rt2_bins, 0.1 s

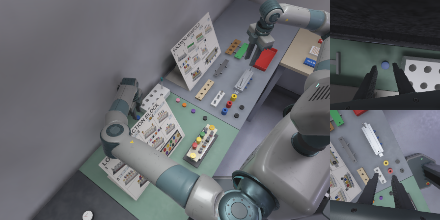R 403 -429 322, 0 0 -100, -89 46 0, 36. L 719 77 50, 0 -1 -100, 41 -91 1, 41. Base. Camera 153 405 1095, 38 -37 -85, -71 -70 -1

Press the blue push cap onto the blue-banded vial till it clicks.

0 128 128 128 128 128 128 184 129 128 122 128 128 128 173 128 128 128
